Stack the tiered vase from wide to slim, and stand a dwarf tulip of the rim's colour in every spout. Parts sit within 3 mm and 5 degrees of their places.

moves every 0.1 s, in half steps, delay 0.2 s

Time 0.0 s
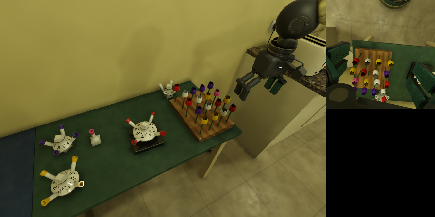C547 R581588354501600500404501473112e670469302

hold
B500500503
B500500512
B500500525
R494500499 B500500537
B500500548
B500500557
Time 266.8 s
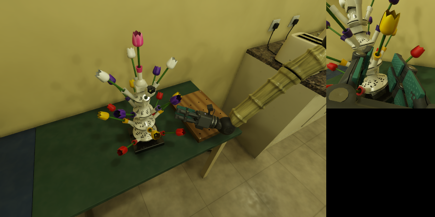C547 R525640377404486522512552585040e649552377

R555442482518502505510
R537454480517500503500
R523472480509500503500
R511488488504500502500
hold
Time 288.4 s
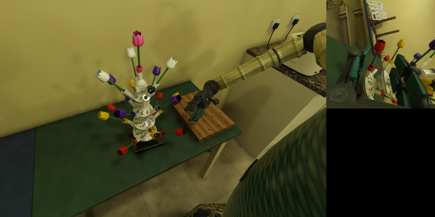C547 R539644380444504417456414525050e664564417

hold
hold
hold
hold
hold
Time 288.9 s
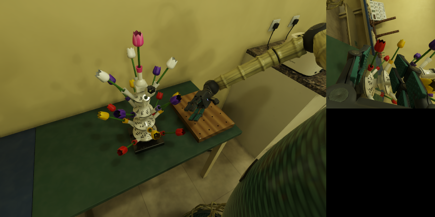C547 R539644380444504417456414525050e664564417

hold
hold
hold
hold
hold
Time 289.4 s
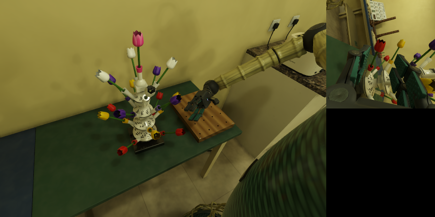C547 R539644380444504417456414525050e664564417

done
